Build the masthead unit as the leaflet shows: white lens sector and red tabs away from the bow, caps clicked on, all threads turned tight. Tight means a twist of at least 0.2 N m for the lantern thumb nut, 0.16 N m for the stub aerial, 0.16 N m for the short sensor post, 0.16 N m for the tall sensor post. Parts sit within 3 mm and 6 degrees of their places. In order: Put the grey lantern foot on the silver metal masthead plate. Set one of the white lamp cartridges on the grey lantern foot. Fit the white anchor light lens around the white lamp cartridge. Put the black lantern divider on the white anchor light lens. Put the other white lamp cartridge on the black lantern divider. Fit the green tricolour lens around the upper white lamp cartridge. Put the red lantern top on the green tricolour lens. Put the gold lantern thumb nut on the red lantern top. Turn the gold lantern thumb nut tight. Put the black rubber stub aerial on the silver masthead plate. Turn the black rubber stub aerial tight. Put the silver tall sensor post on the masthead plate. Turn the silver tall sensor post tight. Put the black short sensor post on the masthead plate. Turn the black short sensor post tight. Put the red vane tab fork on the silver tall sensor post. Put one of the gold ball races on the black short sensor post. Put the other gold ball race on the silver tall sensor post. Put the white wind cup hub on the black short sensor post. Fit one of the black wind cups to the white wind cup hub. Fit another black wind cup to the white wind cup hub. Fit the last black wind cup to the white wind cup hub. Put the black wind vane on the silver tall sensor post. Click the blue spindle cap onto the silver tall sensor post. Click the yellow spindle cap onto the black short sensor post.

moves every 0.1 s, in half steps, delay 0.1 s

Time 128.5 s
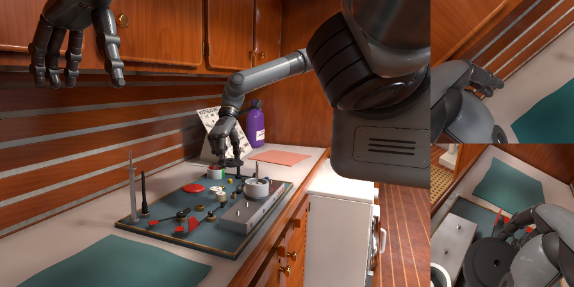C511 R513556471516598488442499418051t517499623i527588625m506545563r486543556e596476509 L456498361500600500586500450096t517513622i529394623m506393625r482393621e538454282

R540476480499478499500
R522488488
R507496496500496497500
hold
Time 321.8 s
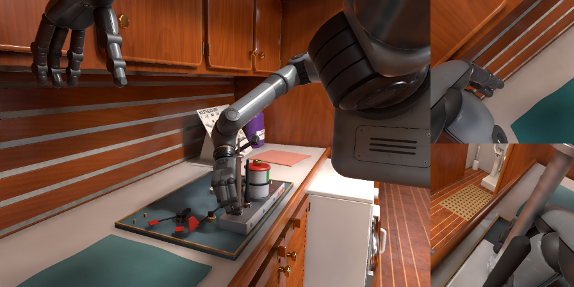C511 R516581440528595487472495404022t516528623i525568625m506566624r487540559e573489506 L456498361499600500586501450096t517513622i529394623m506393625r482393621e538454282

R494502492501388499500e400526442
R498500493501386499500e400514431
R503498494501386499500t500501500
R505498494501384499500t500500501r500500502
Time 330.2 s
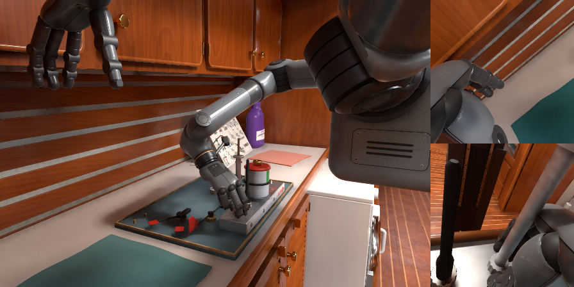C511 R515581439529595511550495414027t515525624i526570625m506568624r487540560e553495495 L455498361500600500586500450096t517513622i529394623m506393625r482393621e538455282

R504498496503390500500r500500502
R504502496503390500500t501500500i500499499r500500504e451494444
R504500496503388500500r500500504 Le500500500
R507500498503390500500t501500500r500500503
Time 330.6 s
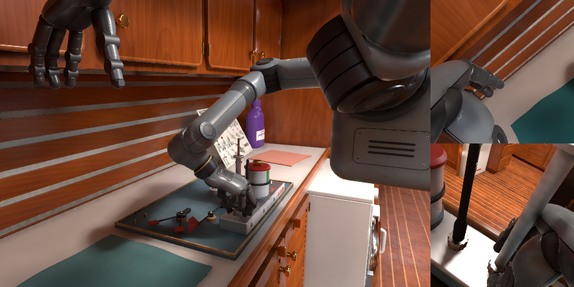C511 R516582439511595528597495477027t515525624i526569625m506568624r487540563e540495482 L455498361500600500586500450096t517513622i529394623m506393625r482393621e538455282

R507498498501396501500t501500500m500501500r500500502
R506500500501434501500r500500502
R501500501501476501500
hold
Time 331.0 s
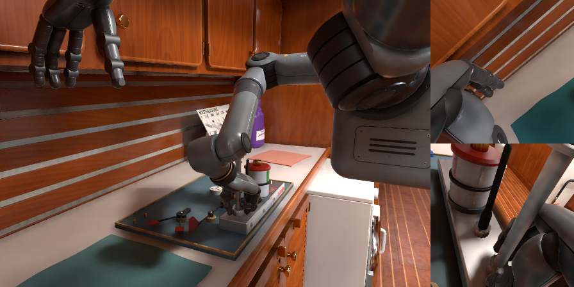C511 R516581439493595530593495536027t516525624i526569624m506569624r487540566e536492475 L456498360499600500586501450096t517513622i529394623m506393625r482393621e538454282

hold
R503500500500476500500t500503500i500498500m500498500
R504500498501462499500t501504499i500499500
R501500499500514500500t502517496i499493499m500492498r500500498
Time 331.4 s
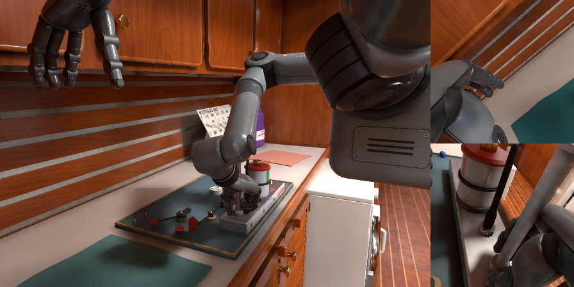C511 R516581439490595529588495547025t517527624i525568624m506568624r487540566e535492475 L455498361500600500586500450096t517513622i529394623m506393625r482393621e538454282

R497500500500580500500t500501500i500499500m500499500r500500501e507514512
R493500504500614500500t501511497i500495499m500496498r500500499
R495502506500622500500t503521493i499491497m500493497r500500497
R496502507499624501500r500500497e541516555
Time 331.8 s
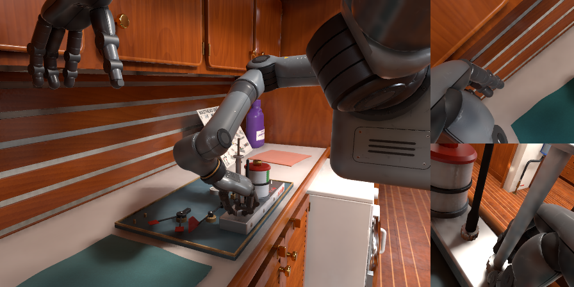C511 R516581438507595531600495492019t516530623i525566624m506564623r487540566e537494477 L455498360500600500586500450096t517513622i529394623m506393625r482393621e538454282

R499500507499622501500t504518495m500493498r500500497e552506562
R500500508499622501500t504516495i499492498m500494498r500500497
R502500510497624500500t504515496m500495499e583494578
R503500508497624500500t503513497i500494499m500497499r500500497e593480576
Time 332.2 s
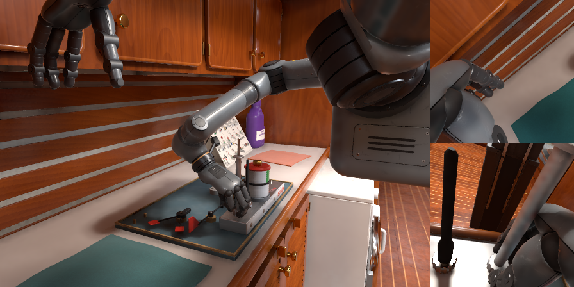C511 R515581439528595514557496418018t516530623i525566624m506563623r487540561e548496490 L455498360500600500586500450096t517513622i529394623m506393625r482393621e538453282

R506500508499624499500t502509498i500496499m500498499e603474569 Le500506500
R506500508500624500500t501503499i500498499m500499499r500500501e608468560
R507500507499606501500t500499500i500500499m500500499e595462542
R504500501497524500500i500501500m500501500e526494510
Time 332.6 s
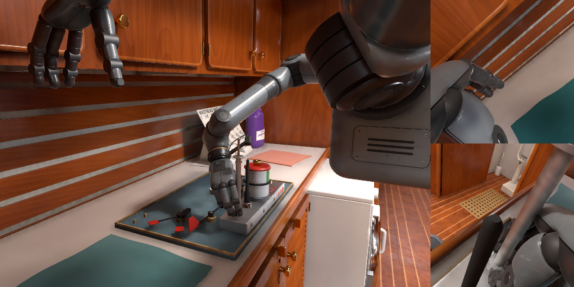C511 R515581440529595488472496404019t516530623i525567624m506564623r487540560e568491504 L455498361500600500586500450096t517513622i529394623m506393625r482393621e538454282

R501500496499434499500t500498500i500501500m500501500
R497502492500390497500e404536454
R497502492500380497500e395526437
R498500493501380499500i500499500e404520430
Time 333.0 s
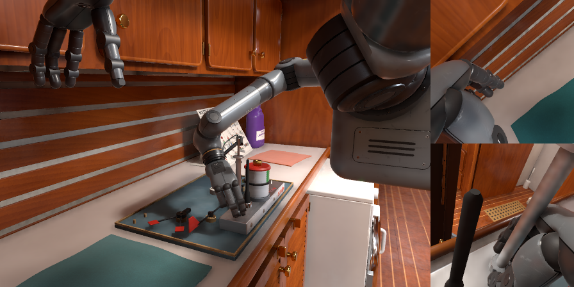C511 R516582439531595501518495402023t515527623i525568624m506566623r487540561e562494501 L455498361500600500586500450096t517513622i529394623m506393625r482393621e538454282

R504498493501380501500e414512425 Le500500500
R507498493501378501500e427500429
R505498494503380500500e440496433 Le499506499
R503498494503378500500e451492438
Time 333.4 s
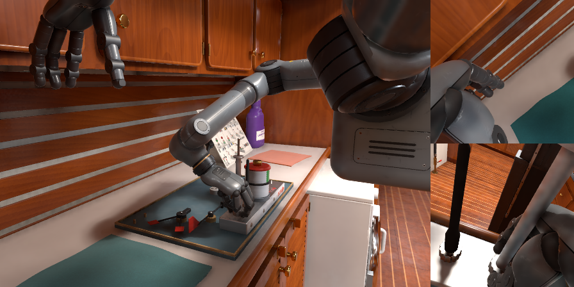C511 R516582439519595524588495452024t516526623i525567624m506566623r487540561e544496486 L456498361499600500586501450096t517513622i529394623m506393625r482393621e538455282

R504500496503378500500t501500500m500500501r500500506
R507500498503380500500t502503500m500501501r500500505e473474461
R507498501501396501500t502514497i500494499m500495499r500500502
R504498501501478501500t503526492i499488497m500489496r500500497
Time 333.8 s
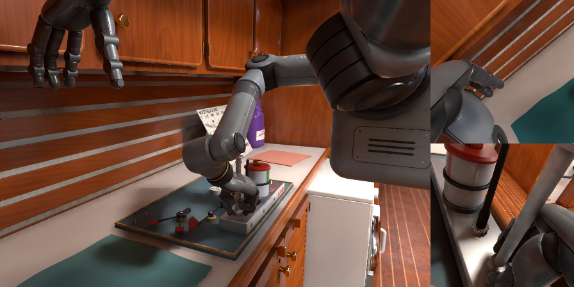C511 R516581438493595530593495537022t517528623i525567624m506566624r487540566e536493476 L455498360500600500586500450096t517513622i529394623m506393625r482393621e538454282

R499500501500568500500t503528489i499487496m500488495
R494502503500614500500t503526490m500490496r500500497e519524529
R496502504500624500500t503521493i499490497m500492497r500500497
R497502506499624501500t503516495i499492498m500494498e540510554
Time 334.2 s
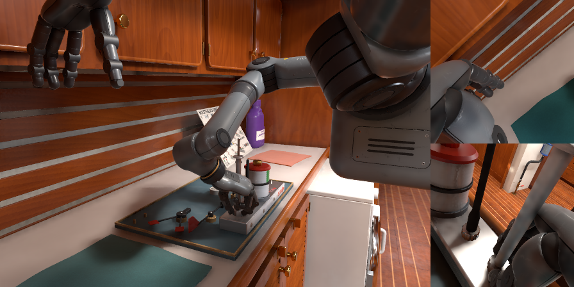C511 R515581439507595531600495493017t516531623i525565624m506564623r487540562e537495477 L455498360500600500586500450096t517513622i529394623m506393625r482393621e538454282

R499502507499624501500t503513497i500494499m500495499r500500497
R500502508500624500500t502509498i500496500m500498500e569502573
R500502508500624500500t502507499i500497500m500499500r500501498
R503502508500624500500t501505499i500498500m500501500e596486576
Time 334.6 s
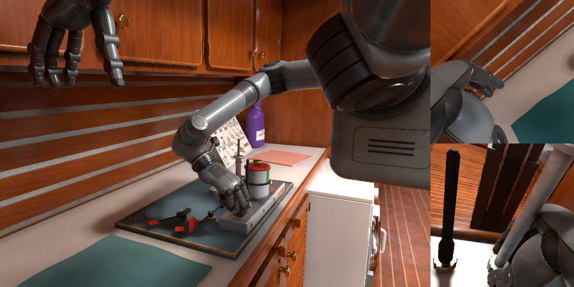C511 R515581439528595514557495418019t516529623i525566625m506564624r487540559e548497490 L455498361500600500586501450096t517513622i529394623m506393625r482393621e538454282

R503502508499624501500t501503499i500499499e604472570
R506502508499626501500t500501500i500499500m500499500e610464561
R506502505499610501500t500499500i500500499m500499500r500499501e599462543
R501500501499524501500t500499500i500501500m500501500e523496511
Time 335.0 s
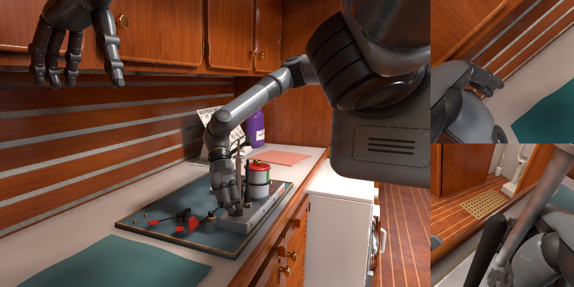C511 R516581440529595488473496404021t516529623i525566625m506566624r487541558e568491504 L455498361500600500586500450096t517513622i529394623m506393625r482393621e538454282

R496500499499436499500t500498500i500502500
R494502495500392497500t500497500i500503501m500501500e404534454
R496502493501382499500i500501500m500501500e395522437
R500498492501380499500e400516428
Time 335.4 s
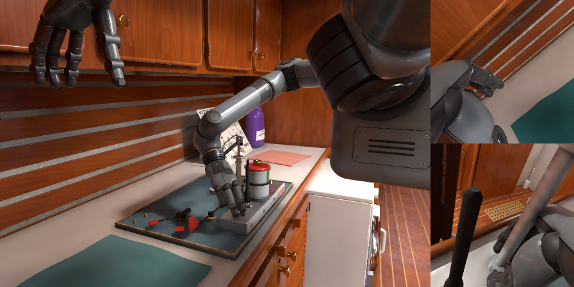C511 R515582440531595501517495402025t516526623i526569625m506566624r487540559e562494501 L455498361500600500586500450096t517513622i529394623m506393625r482393621e538454282

R505498491501378499500 Le500498500
R507498493503380500500m500502500
R505500494503378500500r500500501
R506502497503378500500r500500504e454490444
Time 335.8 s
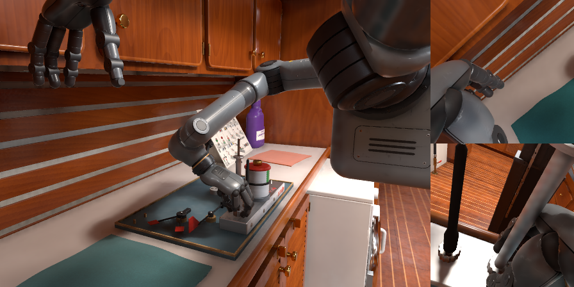C511 R516581439519595524587495452026t516525623i525568624m506568624r487540559e544497486 L456498360499600500586501450096t517513622i529394623m506393625r482393621e538454282

R504500498503378500500t501503500i500498500m500498500r500500508
R507498498503378500500t501505499m500499500r500500506e473472461
R507498498500396500500t502517495i499493498m500494498r500500501e476448461
R504500501501478501500t503527490i499486496m500488496r500500497
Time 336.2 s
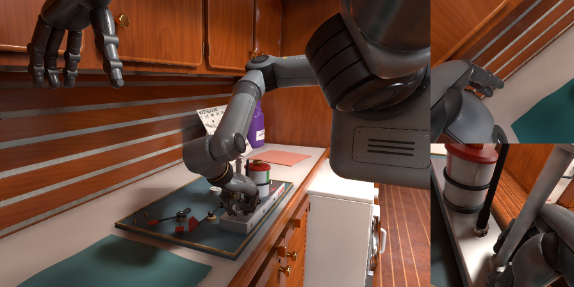C511 R516582438493595530593495537022t517529623i525568625m506567624r487540566e536494476 L455498360500600500586500450096t517513622i529394623m506393625r482393621e538454282

R499500501501568501500m500489496e503504508
R494500503500614500500t503525491i499487496r500500497
R496500504497622500500t503523492i499488497r500500497e527516542
R497500506499622501500t503520493i499490497m500492497e543518559
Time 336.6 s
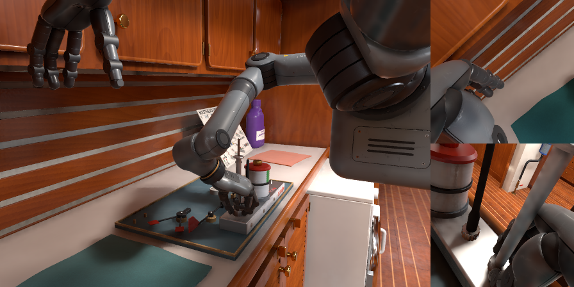C511 R516582439508595531599495491017t516531622i525566624m506564623r487540562e536492476 L455498361500600500586500450096t517513622i529394623m506393625r482393621e538454282

R499500504500620503500t503516495i499492498m500494498r500500497
R500502506499622501500t503512497i500494499m500496499
R500502506499622501500t503509498i500496499m500498500r500501498e579492577
R502502507500622500500t502507498i500497499m500499500r500501498 Le500500500
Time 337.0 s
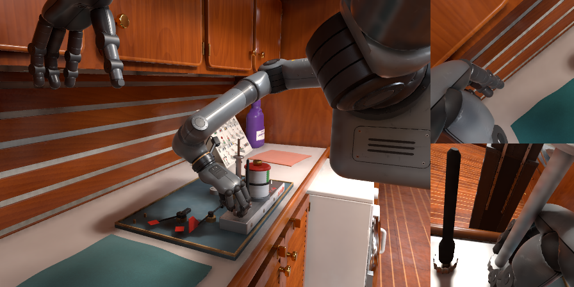C511 R515581439528595514556495417018t516531623i525566625m506564623r487540559e547495490 L455498361500600500586500450096t517513622i529394623m506393625r482393621e538454282

R503500508500624500500t501505499i500498499m500499500r500501499
R504502507499622501500t500502500i500499500r500499500
R506502505497604503500t499500500i500499500m500500499r500499501e595464542
R501500501499528501500t500499500i500501500m500501500e527492512
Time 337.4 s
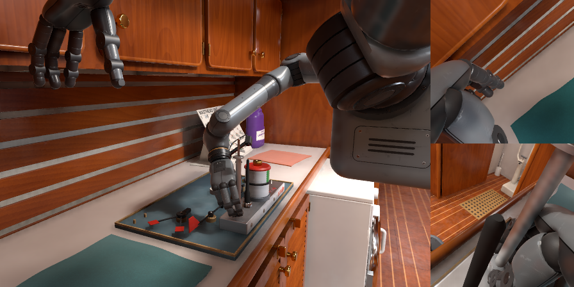C511 R516581440529595487472496404020t516530623i525567625m506565624r487541558e568490504 L455498361500600500586500450096t517513622i529394623m506393625r482393621e538454282

R497500497500442500500t500498500i500501500m500501500e453524480
R496502493500396500500i500501500m500501500
R497502492501388499500e403528445
R500500492501390499500e409520437
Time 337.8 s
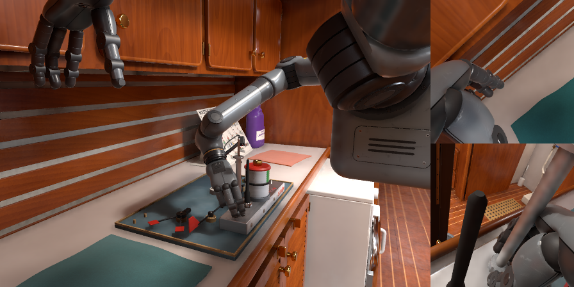C511 R515582440531595499512495401024t516527623i525568625m506567623r487540558e563492501 L455498361500600500586500450096t517513622i529394623m506393625r482393621e538454282

R504498493501388499500
R505498494501388499500t500499500r500500501e427504432
R505500494501390501500t500498500r500500503e435498431
R503500494501390501500t500499500m500499500e448492438
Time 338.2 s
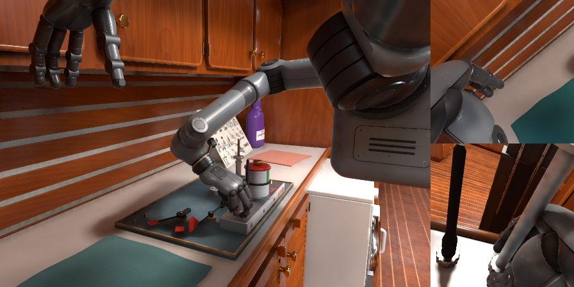C511 R516582439522595521580494441026t516526623i526569625m506568624r487540559e545496488 L456498361499600500586500450096t517513622i529394623m506393625r482393621e538454282

R503500494503388500500
R507500498503388500500m500500501r500500503e470486459
R508498500501394501500
R506498500501432501500
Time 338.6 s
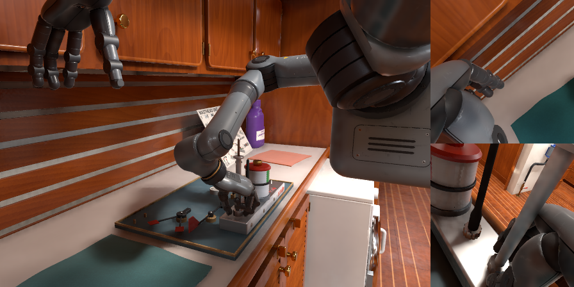C511 R516582439500595531598495518026t516526623i526569625m506567624r487540563e537494477 L455498360500600500586500450096t517513622i529394623m506393625r482393621e538453282

Rm500501500r500500501
Rm500501500r500500502
R499502501500500500500t501499500r500500502
Rr500500502
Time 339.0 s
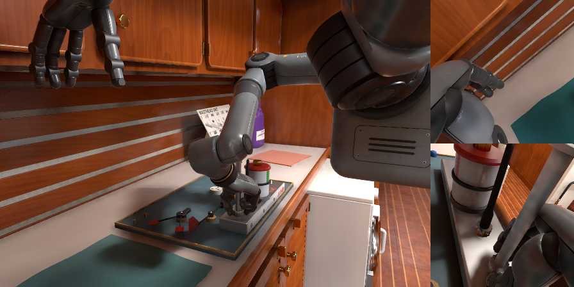C511 R516582439493595531593495537026t516526623i526569625m506568625r487540565e535492475 L455498361500600500586500450096t517513622i529394623m506393625r482393621e538454282

R503500500500498500500t501502500i500497500m500498500
R503500500500478500500t500504500e496488493
R504500501500462500500t501516496i499492498m500493498r500500499
R500500500500510500500t503527491i499486496m500487495r500500497
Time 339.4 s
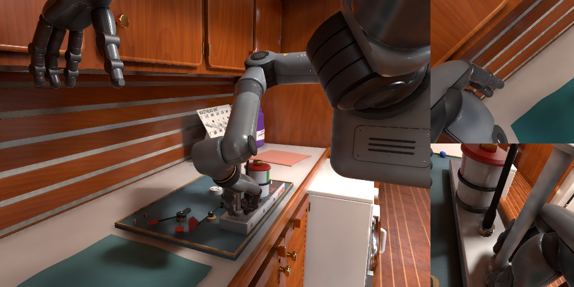C511 R516582439490595530588495547022t517528623i525567625m506566624r487540566e535491474 L455498361500600500586500450096t517513622i529394623m506393625r482393621e538454282

R497500500500576500500t502521493i499489497m500491497
R496500502500614500500t502516495i499491497m500495498r500500497e518526528
R494500503499620501500t502514496i499493498r500500497
R496500504499620501500t501510497i500495498m500497499e539510552
